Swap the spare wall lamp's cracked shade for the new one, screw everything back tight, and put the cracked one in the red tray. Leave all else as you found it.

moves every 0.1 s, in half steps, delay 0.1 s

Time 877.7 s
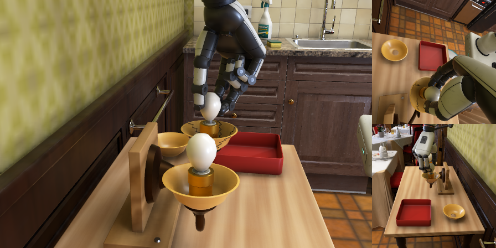C520 R512557433483593469546536581035t522537677i534594678m509595678r486558584l470558576e605476470

R497496503504392501500
R497496503504392501500r499501497l500501498
R497494501501392503500
R498496499501394503500r500502498
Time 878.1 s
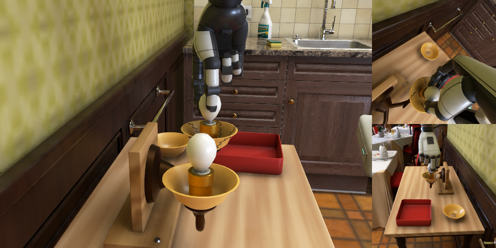C520 R511557433511594466472535589035t523537676i534594678m509595678r486559580l469559573e611471473

R498496499501394503500
R499496497501394503500
R500496496501398503500
R501496496499404504500
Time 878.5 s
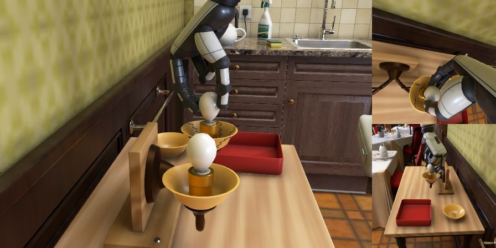C520 R511557433530594482421535550035t523538676i534594678m509595678r486560580l469559573e614469476

R501496496499410504500
R503496497499416502500
R503496497499418502500
R505496498497420501500
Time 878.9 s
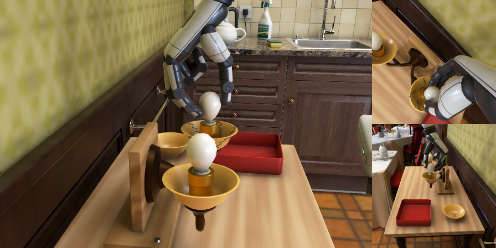C520 R511557433534594508408535482035t523538676i534594678m509595678r486560580l469559573e615468478

R505496498497422501500
R505496498497424501500t498520495r499501499l500500499
R507496498497422501500
R507496498498422499500
